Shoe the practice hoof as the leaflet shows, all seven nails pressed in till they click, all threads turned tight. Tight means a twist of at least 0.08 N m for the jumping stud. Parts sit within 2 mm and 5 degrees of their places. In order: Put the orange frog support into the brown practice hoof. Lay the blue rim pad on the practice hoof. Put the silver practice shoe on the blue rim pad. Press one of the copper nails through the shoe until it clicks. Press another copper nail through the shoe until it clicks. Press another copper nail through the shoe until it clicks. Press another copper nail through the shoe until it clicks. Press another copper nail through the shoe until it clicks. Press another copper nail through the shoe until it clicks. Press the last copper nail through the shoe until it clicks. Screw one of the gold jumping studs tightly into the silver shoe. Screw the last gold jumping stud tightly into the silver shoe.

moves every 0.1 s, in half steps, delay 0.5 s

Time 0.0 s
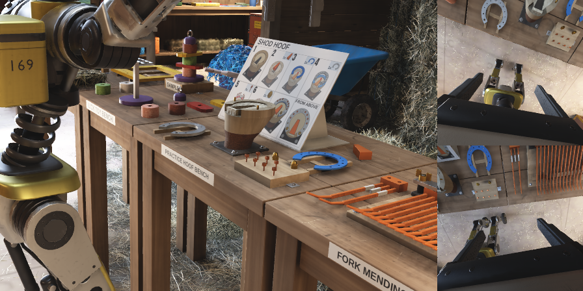C517 R539517518500600500561500420110e498483463 L463523587500600499560499420110e418481642

hold
B498500495
B493500482
B486500465
R498500494 B480501450
B475502440
L499500498 B473502436
R497498500 B474501437
B477501443
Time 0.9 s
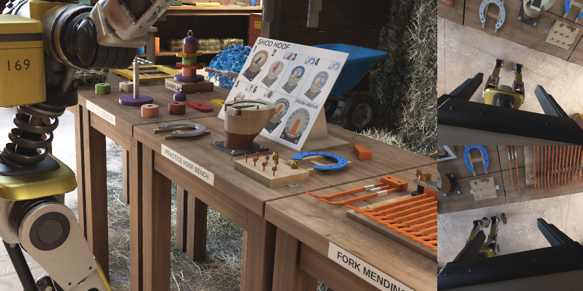C517 R536517510500600500556500417110e491483456 L464523583500600499556499417110e421481640

B482501453
B488501468
R502500503 B495500485
R504502505 L502500503 B502500492
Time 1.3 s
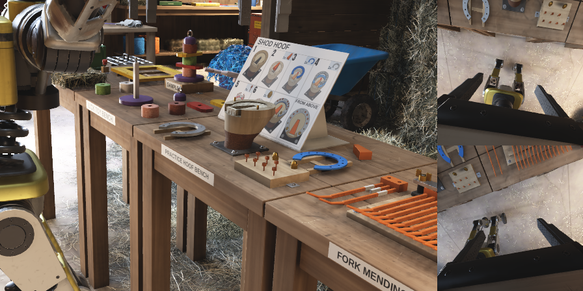C517 R517517480500600500539500408110e463483436 L461523566500600499539500408110e430481630

R505502503 B511500485
R503500500 B519500470
B526499456
R500502497 L503502498 B532498445
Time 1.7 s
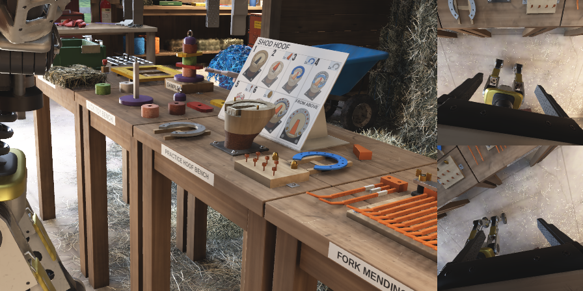C517 R505517466500600500530500404110e447483428 L458523557500600500529500404110e435481624

B536497436
B539497430
R500500497 B541497428
B542498428
